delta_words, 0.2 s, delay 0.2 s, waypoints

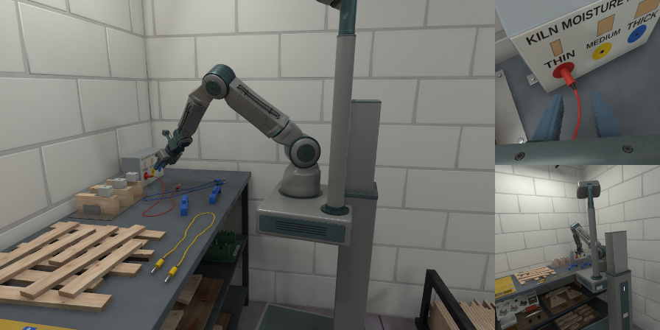R -411 362 1437, -60 68 42, 58 0 82, 32. Base. Camera 467, 0 24 97, 100 0 0

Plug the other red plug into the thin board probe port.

R right 46 down 2 near 47 cw 32 tipright 1 B500500500
